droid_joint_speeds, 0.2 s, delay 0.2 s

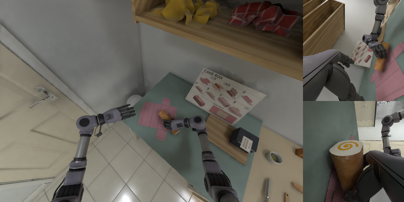R joints 15 13 66 -108 81 22, 519 -137 32, 63 43 -65, -57 82 0, 52, tips 15 13 125, 23 79 126, 5 81 126, -13 76 122, -37 87 110. L joints 8 22 91 -88 68 75, 508 161 190, 57 -44 -69, 5 86 -51, 96, tips 15 12 123, 26 -105 124, 5 -106 125, -16 -106 122, -40 -102 103. Torso joints 566. Base. Head 0 57. Camera 230 0 786, 54 0 -84, 0 -100 0

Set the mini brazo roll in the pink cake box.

[-0.10, -0.01, 0.43, -0.07, -0.17, 0.50, 0.62, 0.000, 0.000, 0.000, 0.000, 0.000, 0.000, 0.000, 0.000, 0.000, 0.000, 0.000, 0.000, 0.000, 0.000, 0.000, -0.02, 0.01, 0.01, 0.00, 0.00, 0.00, 0.00, 0.000, 0.000, 0.000, 0.000, 0.000, 0.000, 0.000, 0.000, 0.000, 0.000, 0.000, 0.000, 0.000, 0.000, 0.000, 0.000, 0.000, 0.000, 0.00, 0.00, 0.00]
